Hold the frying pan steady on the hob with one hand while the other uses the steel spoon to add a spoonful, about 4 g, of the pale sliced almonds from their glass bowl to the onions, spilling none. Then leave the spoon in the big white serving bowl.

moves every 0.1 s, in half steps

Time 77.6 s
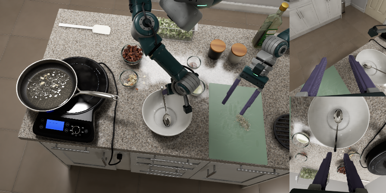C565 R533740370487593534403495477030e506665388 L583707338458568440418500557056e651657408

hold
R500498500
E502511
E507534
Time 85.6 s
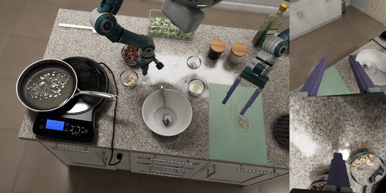C565 R511783415500600500425500433000e470685411 L583707338458568440418500557056e651657408

R496482499500494500500
R491468498500486500500
R487460497499478502500e473478499
R479462494500472500500e470474502
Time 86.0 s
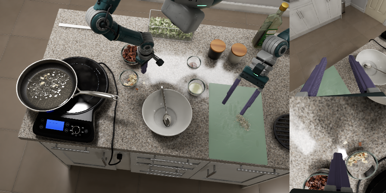C565 R509776415500600500433500426000e467682410 L583707338458568440418500557056e651657408

R472474494500468500500e470476507
R463486489500464500500e471478508
R460496490500462500500e472482514
R458500486500460500500e473484515
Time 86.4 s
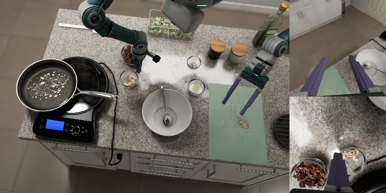C565 R503774413500600500449500414000e461678412 L583707338458568440418500557056e651657408

R458502486500460500500e475484516
R457504487500460500500e475484516
R459504488500462500500e479486517
R463510489500466500500e485494516
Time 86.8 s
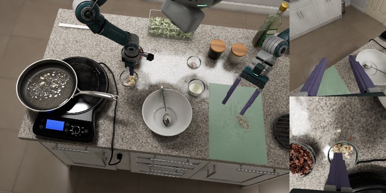C565 R495775410500600500476500403000e457675415 L583707338458568440418500557056e651657408

R470520492500472500500e493504515
R478534493500482500500e503516512
R485540496500488500500
R492534497
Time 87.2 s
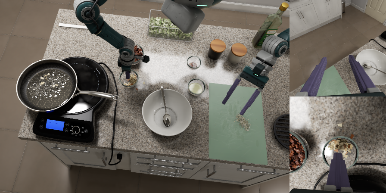C565 R491781409500600500488500401000e457677417 L583707338458568440418500557056e651657408

R496524499499496502526
R497512498
hold
hold
